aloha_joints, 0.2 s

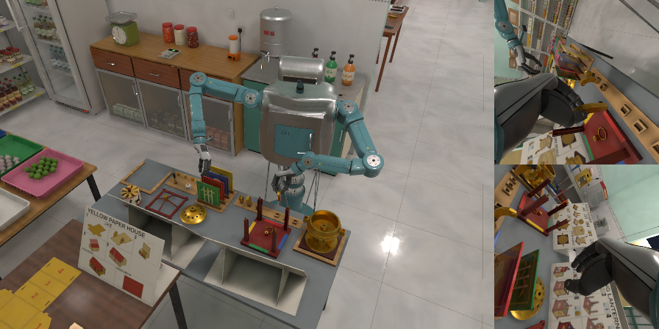R joints 41 102 -55 124 85 -16 -24, 432 -394 247, 38 -13 -92, 68 71 18, 28, tips 15 25 124, 20 68 125, 4 68 125. L joints 74 34 -90 124 47 -49 -11, 388 -10 179, 44 -8 -89, 17 99 -1, 7, tips 15 -34 124, 20 -56 125, 4 -56 125. Torso joints 317. Base. Camera 1635 196 1404, -73 -22 -64, -28 96 -1
[1.286, 0.592, -1.575, 2.164, 0.823, -0.851, -0.190, 0.07, 0.015, -0.034, 0.124, 0.020, -0.056, 0.125, 0.004, -0.056, 0.125, 0.721, 1.785, -0.966, 2.164, 1.480, -0.282, -0.424, 0.29, 0.015, 0.025, 0.124, 0.020, 0.068, 0.125, 0.004, 0.068, 0.125, 0.317, 0.000, 0.000, 0.000]

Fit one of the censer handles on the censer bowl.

[1.331, 0.803, -1.528, 2.305, 0.874, -0.872, -0.151, 0.00, 0.016, -0.049, 0.119, 0.020, -0.046, 0.121, 0.004, -0.050, 0.123, 0.722, 1.787, -0.965, 2.165, 1.480, -0.283, -0.422, 0.29, 0.015, 0.025, 0.124, 0.021, 0.068, 0.125, 0.004, 0.068, 0.125, 0.317, 0.000, 0.000, 0.000]
